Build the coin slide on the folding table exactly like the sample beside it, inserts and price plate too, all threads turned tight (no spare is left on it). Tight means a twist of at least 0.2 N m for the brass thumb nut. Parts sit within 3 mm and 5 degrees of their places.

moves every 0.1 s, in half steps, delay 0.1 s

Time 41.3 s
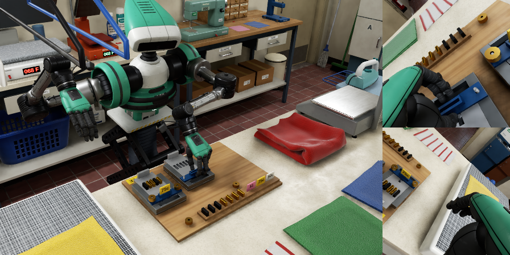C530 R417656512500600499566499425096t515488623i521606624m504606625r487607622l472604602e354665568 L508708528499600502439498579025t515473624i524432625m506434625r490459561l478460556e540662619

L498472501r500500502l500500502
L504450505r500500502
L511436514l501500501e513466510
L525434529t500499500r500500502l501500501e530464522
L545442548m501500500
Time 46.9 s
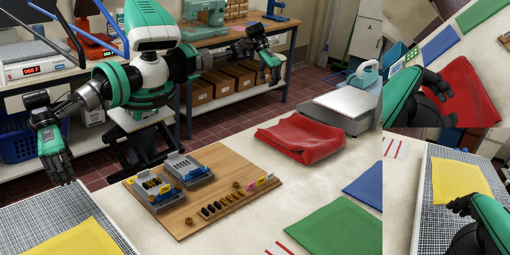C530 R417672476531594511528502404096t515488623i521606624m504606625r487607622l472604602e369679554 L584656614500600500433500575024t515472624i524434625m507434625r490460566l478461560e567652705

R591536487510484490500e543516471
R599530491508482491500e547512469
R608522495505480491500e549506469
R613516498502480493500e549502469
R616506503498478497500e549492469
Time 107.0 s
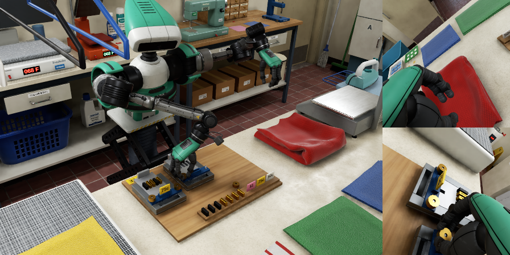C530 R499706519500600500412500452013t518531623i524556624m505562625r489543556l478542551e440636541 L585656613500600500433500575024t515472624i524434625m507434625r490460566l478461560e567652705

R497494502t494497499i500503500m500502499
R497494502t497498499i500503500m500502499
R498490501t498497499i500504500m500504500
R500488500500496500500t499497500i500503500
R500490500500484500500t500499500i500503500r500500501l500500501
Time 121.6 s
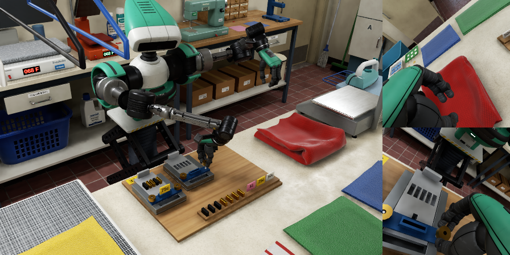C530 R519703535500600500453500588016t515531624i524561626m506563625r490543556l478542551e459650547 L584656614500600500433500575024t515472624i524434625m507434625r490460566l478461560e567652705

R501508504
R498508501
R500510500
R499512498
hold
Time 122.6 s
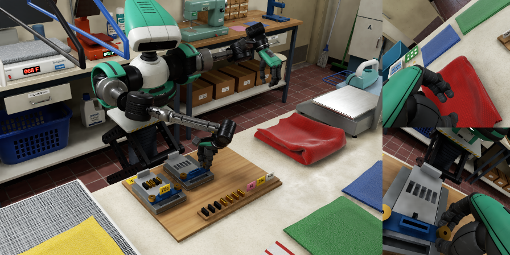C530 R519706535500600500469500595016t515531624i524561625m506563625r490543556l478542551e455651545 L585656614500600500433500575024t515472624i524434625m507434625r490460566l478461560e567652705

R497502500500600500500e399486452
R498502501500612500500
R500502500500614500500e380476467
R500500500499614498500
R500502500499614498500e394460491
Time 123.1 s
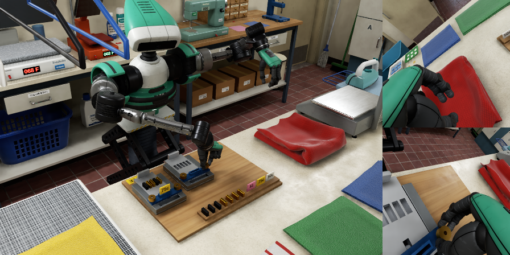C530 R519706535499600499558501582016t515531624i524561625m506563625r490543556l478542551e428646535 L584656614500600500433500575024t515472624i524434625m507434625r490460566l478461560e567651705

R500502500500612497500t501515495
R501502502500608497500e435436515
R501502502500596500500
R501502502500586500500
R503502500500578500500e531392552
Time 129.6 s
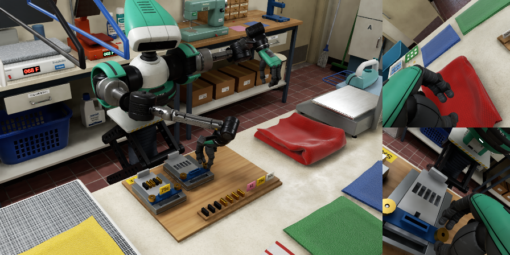C530 R519705535500600500445500583022t515528625i524565626m507565626r490540566l478539560e460653548 L584656614500600500433500575024t515472624i524434625m507434625r490460566l478461560e567652705

R502506499t500505500i500494500m500499499
Rt500499500i500494500
R500504497500504500500t500501500i500498500m500497499e501494502
R499504498500512500500t500507498i499497499m499493499l500500499
R499500498500532500500t501514496i498494497m499491497r500500497l500500497
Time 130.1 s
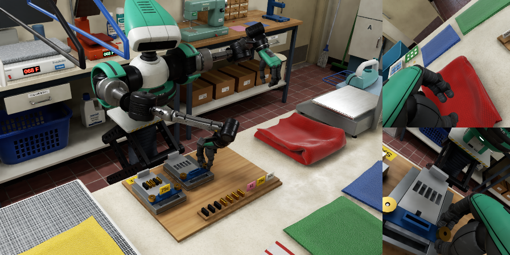C530 R519706535500600500448500585018t515530625i524560626m507565626r490540566l478539559e460652548 L584656614500600500433500575024t515472624i524434625m507434625r490460566l478461560e567652705

R499500498500554500500t502517495i498492497m499490496l501500497
R500500500500580500500m500490496r500500497
R500500500500600500500r500500497l501501498e399490452
R499500498500612500500t501515495l501500498
R499500498500616500500r500500497l500500498e376480462
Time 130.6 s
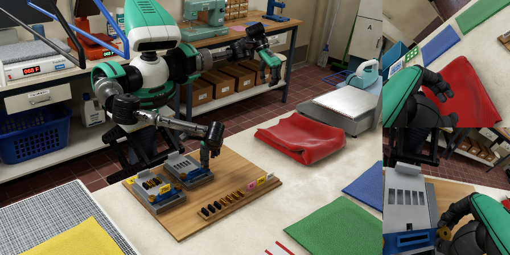C530 R519706535499600500515500599015t516532624i524560625m507564626r491540561l479540555e441651538 L584656614500600500433500575024t515472624i524434625m507434625r490460566l478461560e567652705

R500500500499618498500r500500497l500500498
R500502500499616498500e388470486
R499502498500614500500t500515495r499501498l500501498
R499502498502610499500e428446508 Le501498502
R502502499500600497500
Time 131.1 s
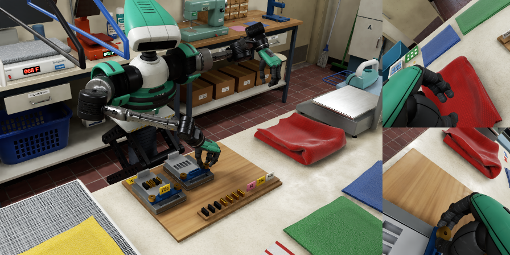C530 R519706536499600500591501541015t516532624i524560625m507564626r490541558l479541552e416642535 L584656614500600500433500575024t515472624i524434625m507434625r490460566l478461560e567652705

R502502499499588498500r500501499l500501499
R499502498500580500500
R499502498500574500500
R499502498500572500500r500501499e525438529
R499502498498570501500e521472514
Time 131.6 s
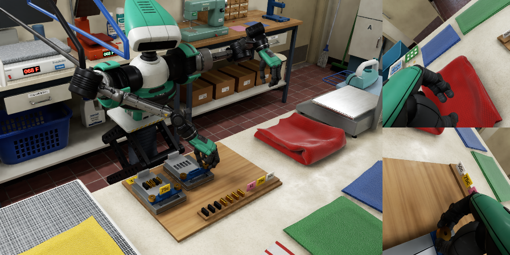C530 R519706536500600500596500473015t515531624i524560625m507564626r490542557l478542551e416625542 L585656614500600500433500575024t515472624i524434625m507434625r490460566l478461560e567652705

R498502497500582503500e521512494
R499502496500598503500e536534485
R499502496500612500500
R498502497498616501500
R498500497498616501500
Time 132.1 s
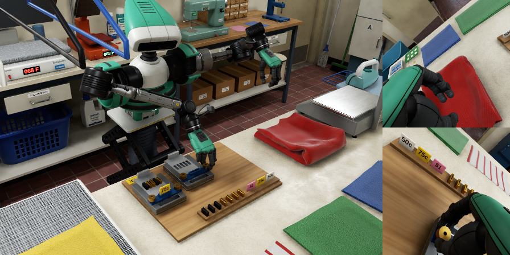C530 R519706536501600501544500410016t516531624i524560625m507563625r490542556l478542551e428627541 L584656614500600500433500575024t515472624i524434625m507434625r490460566l478461560e567652705

R498500497500616503500t498516496i499494498r500501499e601500528
R496502498501616502500
R496500498501614502500
R497500500500612503500e580526531
R497500500500606503500
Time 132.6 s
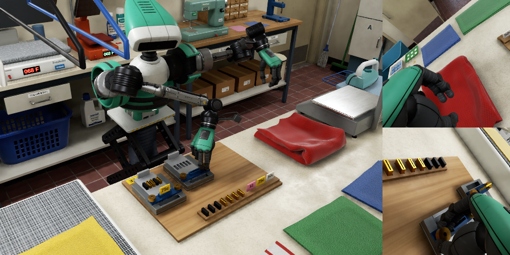C530 R519706535501600500448500414016t515530625i524558625m507563625r490543556l478542551e451630549 L585656614500600500433500575024t515472624i524434625m507434625r490460566l478461560e567652705

R496500501501588502500
R496502501501566502500t500516495i499496499m499492497
R497500502500542500500t500508498i499498499m500496498
R497498502t501500500i500501500m501500500
R497498502502504499500t500499500i500501500m500501500
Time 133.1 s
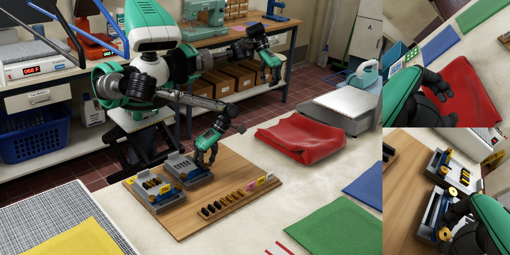C530 R519706535500600499413499451017t514529625i524559625m507564626r490543556l478542551e460636552 L585656613500600500433500575024t515472624i524434625m507434625r490460566l478461560e567652705

R498496501t500499500i500502500m500501500
R498494501t500499500i500502500m500502500
R498490501t500497500i500503500m500503500
R498488501500490500500t500496499i500506500m500504500r500499502l500500502
R500488500500474500500t500498499m499502499r500498506l500499503
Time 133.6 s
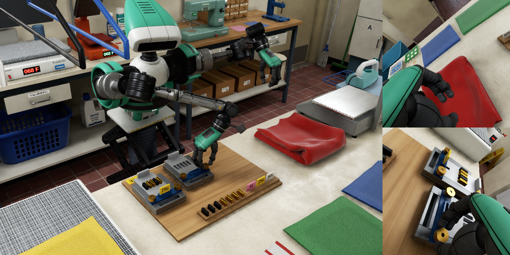C530 R519704535500600499414500449026t514525625i524564625m507567626r490543556l478542552e459635552 L585656614500600500433500575024t515472624i524434625m507434625r490460566l478461560e567652705

R500492500500452500500t500500499r500499504e476472496
R500496500502428499500t501502500i500502500r500499507l501498505e461464489
R500498500500408500500l500499503
R500500500500394500500r500499504l500500503
R500500500500388500500l500500502e417476471
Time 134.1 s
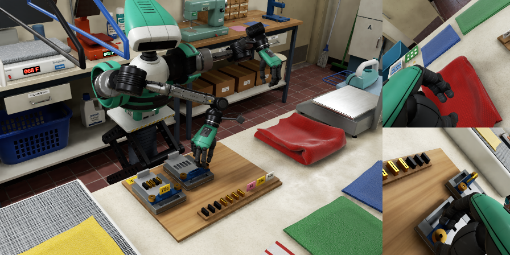C530 R519704535500600500463500407027t515526624i524568625m506568625r490540565l478540557e448628548 L585656614500600500433500575024t515472624i524434625m507434625r490460566l478461560e567651705

R498498501502386499500r500500501
R500498503502386499500e397496469
R498500501502386499500
R500500500500384500500l501499501e402520475
R500502500502384499500
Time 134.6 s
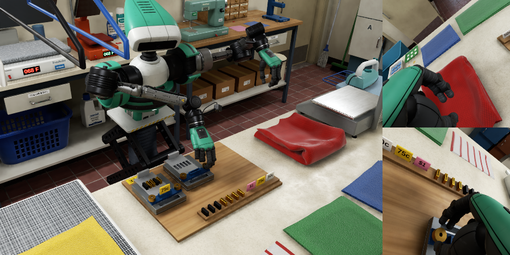C530 R519703536500600500551500414027t515526624i524568625m506568625r490540566l478540559e428627541 L584656614500600500433500575024t515472624i524434625m507434625r490460566l478461560e567652705

R500500500502394499500
R499500498502406499500e447532488
R499500498502416499500
R500500497502418499500e476558483
R499500498502416499500e491586479
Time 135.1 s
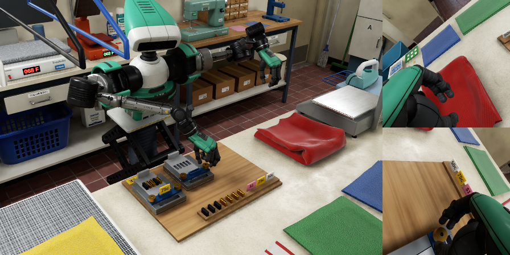C530 R519703536499600500600501490027t515526624i524568625m506568625r490540566l479539560e411638536 L584656614500600500433500575024t515472624i524434625m507434625r490460566l478461560e567651705

R498500497502412499500e510596480
R498502497503402500500e535586486
R499500498503390500500
R500500500502384499500
R500498500500382497500
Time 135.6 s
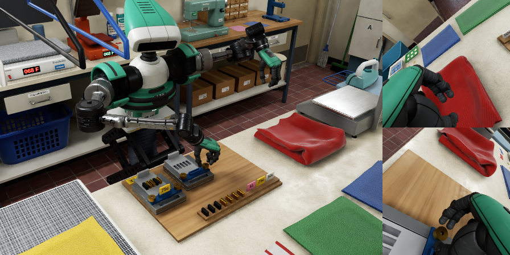C530 R519703535499600500571500570027t515526624i524568625m506568625r490540566l479539560e422656533 L584656613500600500433500575024t515472624i524434625m507434625r490460566l478461560e567652705

R500498500500384500500e616506522
R500498500500384500500e624488533
R502498499498384501500
R500498500498388501500
R500498500498404501500e592486550
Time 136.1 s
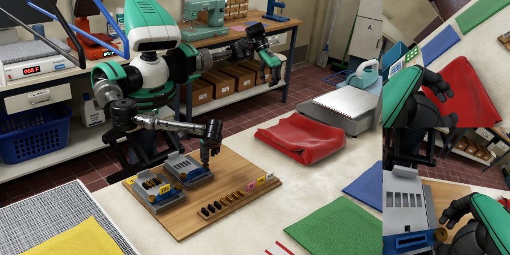C530 R519703536501600501479499598027t515526624i524568625m506568625r490540566l479539560e451657542 L585656614500600500433500575024t515472624i524434625m507434625r490460566l478461560e567652705

R500498500497424502500e568464546
R499498498496452501500e543462530
R499496498
hold
hold
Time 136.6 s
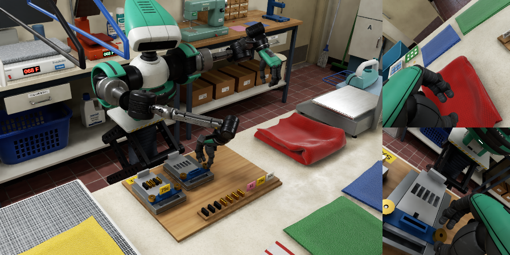C530 R519703536500600500445500583027t515526624i524568625m506568625r490540566l479539560e460651548 L584656614500600500433500575024t515472624i524434625m507434625r490460566l478461560e567652705

hold
hold
R500504500
R502508499t500503500i500498500m500498500
R502512499t500505500i500496500m500496500
R502510499t500505500i500496500
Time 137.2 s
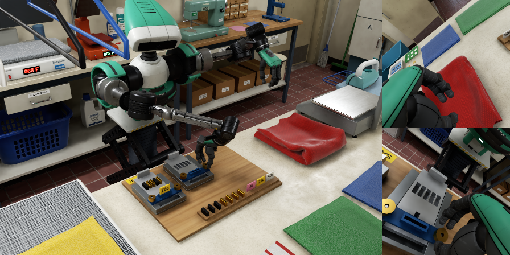C530 R519704535500600500445500583024t515528624i524567625m506567625r490540566l479539560e461652548 L584656614500600500433500575024t515472624i524434625m507434625r490460566l478461560e567652705

R500506500t500504500i500495500m500496500
R500502500t500499500i500495500m500501500
R500502500500504500500i500495500
R500502500500512500500t500506498i499499499m500497499l500500499
R499502498500532500500t501512497i498497498m500494498r500500497l500500498
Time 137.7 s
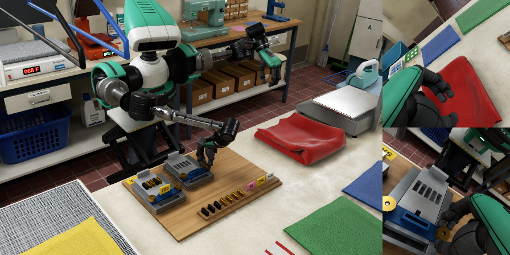C530 R519706535500600500446500584019t515529625i525561626m506566625r490540566l479539560e460653548 L584656614500600500433500575024t515472624i524434625m507434625r490460566l478461560e567652705

R499502498500552500500t500508498i499498499m500496499l501500497
R500500500500580500500t501508498i499496499m500496499r500500497e432492459
R498500501500600500500t501509498i499495499m500495499r500500497l501500497
R498500501500612500500t501510497i499494498m500494498e383484451
R498502501500614500500t501512497i499493498m500493498r500500497l500500498
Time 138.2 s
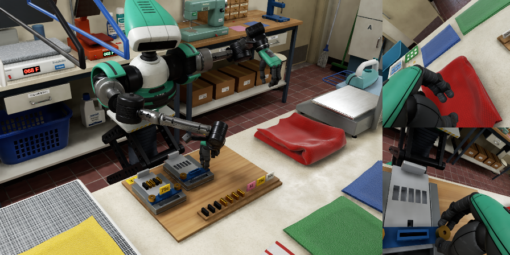C530 R519706535499600499506501600017t515532624i524562625m506565625r491540562l480539556e441651538 L584656614500600500433500575024t515472624i524434625m507434625r490460566l478461560e567652705

R500502500500614500500t502514496m500493497r499500497l500500498e379478475
R500502500500614497500t502515496m500493497l500500498
R501502502499614498500r500501498l500501498e405458498
R501502502500610500500i498493498r500501498
R501502502502598499500
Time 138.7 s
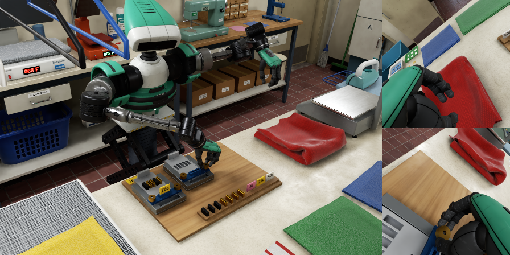C530 R519706535499600500582501557016t515532624i524562625m506564625r490540558l479539553e419645534 L584656614500600500433500575024t515472624i524434625m507434625r490460566l478461560e567652705

R503502500500586497500e479430522
R503502500499578498500r500501499l500501499
R503502500498574501500
R502502499500572500500e525444526
R502502499500572500500t502515495i499494498r499502499l500501500e520482510
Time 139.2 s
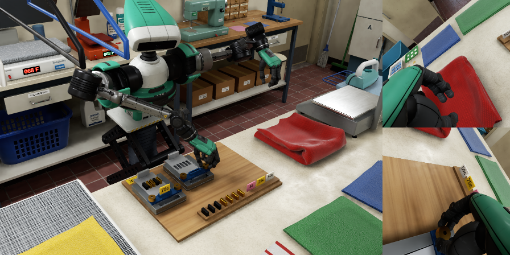C530 R519706536500600500598500480016t515532624i524561625m506564625r490541556l479541551e416624542 L584656614500600500433500575024t515472624i524434625m507434625r490460566l478461560e567651705

R502504499498582501500e521518491
R502502496500598503500e539534485
R502502496498612501500
R502502496498616501500
R502500496498616501500
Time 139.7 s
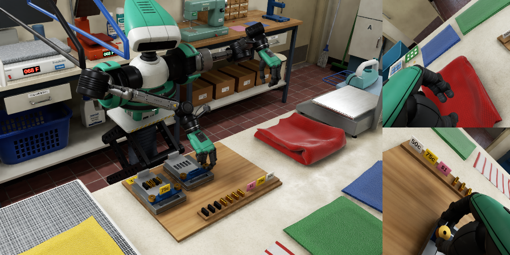C530 R519706536501600501553500415016t515532624i524561625m506564624r490543556l478542551e428627541 L584656614500600500433500575024t515472624i524434625m507434625r490460566l478461560e567652705

R502500496500616503500
R499502496500616503500e600510531
R500502497500616503500
R500500497500614503500
R499500498500608503500e575536528
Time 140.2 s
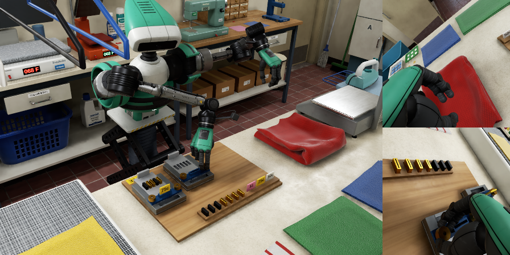C530 R519706536501600500457500410016t514531624i524561625m506564624r490543556l478542551e451631548 L585656614500600500433500575024t515472624i524434625m507434625r490460566l478461560e567652705

R499500498501590502500
R497500500501568502500t503515495i499496499m499494498e542524518
R497500500501542502500t502507498i499498499m500497499
R497498500501520502500t501500500i500500499m501500500
R497496500t500499500i500501500m501501500
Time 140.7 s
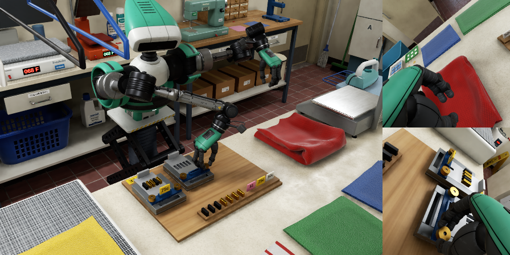C530 R519706535501600499413500450017t514530624i524561625m506564625r490543556l478542551e460636552 L585656614500600500433500575024t515472624i524434625m507434625r490460566l478461560e567652705

R498496501t500499500i500502500m500502500
R498494501t501499500i500503501m500502500e501492504
R498490501t501499500i500503500m500503500
R498486501501490502500m500501500
R500490503501474502500m500499500
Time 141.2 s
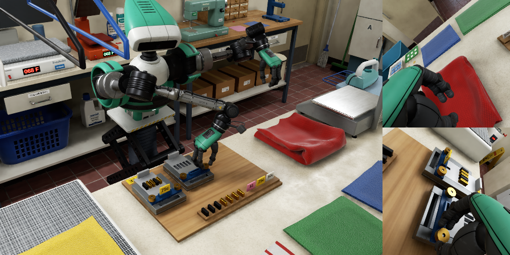C530 R519705535500600499413500451024t514527624i524564625m507567625r490543556l478542551e459634552 L585656614500600500433500575024t515472624i524434625m507434625r490460566l478461560e567651706

R501492502500450500500t500499500i500502500m500499500r500499502l500499501
R500496500502428499500i500502501r501497503l500500503
R498500501502408499500t501499500i500502501m500501501r500499505l500499503e445464482
R498500501500394500500r500499503l501497504
R498498501500388500500i500501500r500500502l501498504
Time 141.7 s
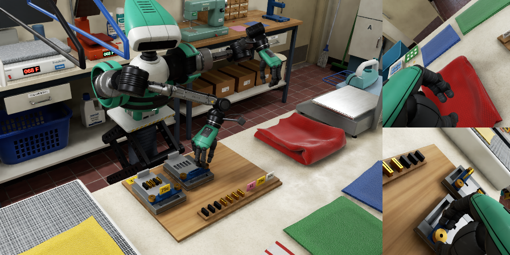C530 R519704535500600500454500411026t515526624i524567625m507567625r490541560l478541554e448627548 L585656614500600500433500575024t515472624i524434625m507434625r490460566l478461560e567652705

R500498500502386499500r500500502l501499503e407486468
R500500500502386499500r500500502
R500500503500386500500r500500502l500500502e399506472
R500500503502386499500r500500502
R498500501502386499500r500500502e409530477
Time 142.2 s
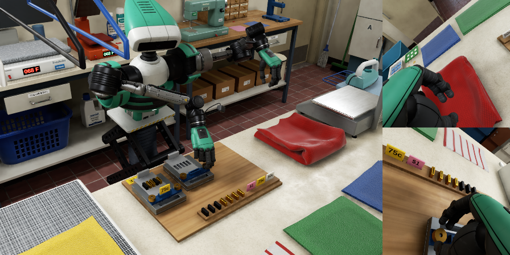C530 R519704536499600500542500409026t515526624i524568625m507568626r490541563l479539558e429626542 L584656614500600500433500575024t515472624i524434625m507434625r490460566l478461560e567652705

R499502498502394499500r500500502
R499500498500406497500
R500500497502414499500
R500500497502416499500e480566480
R500500497502416499500e493592478
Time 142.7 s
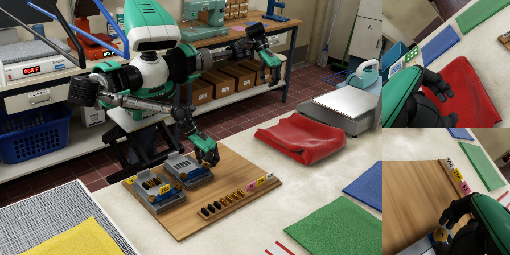C530 R519703536499600499599501483026t515526624i524568625m507568626r490541566l478539559e412638536 L584656614500600500433500575024t515472624i524434625m507434625r490460566l478461560e567651706

R498502497502414499500e510596480
R495502496503404500500
R497500500501394502500
R500498500500388500500
R501498502502384499500
